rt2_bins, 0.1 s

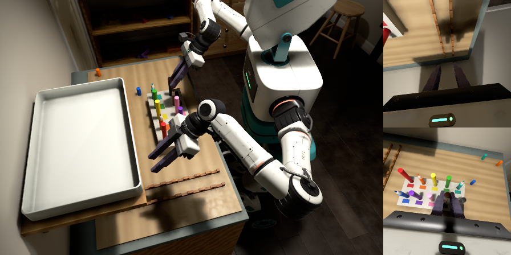R 438 -64 189, 56 12 -82, 22 -98 0, 18. L 496 329 202, 66 15 -73, -22 98 0, 39. Base. Camera 403 792 929, -3 -64 -77, -100 4 0

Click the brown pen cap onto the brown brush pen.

0 128 128 127 128 128 128 255 128 128 128 128 128 128 177 128 128 128
